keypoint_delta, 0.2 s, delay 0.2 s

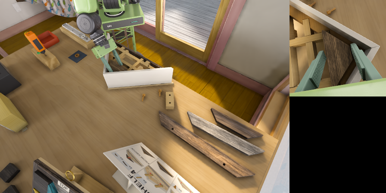R -180 596 590, 40 82 -42, -66 -7 -75, 59. Base. Camera 703, -4 83 56, 100 5 0

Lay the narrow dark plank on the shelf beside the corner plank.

R514495515475509472478480476 B500500500
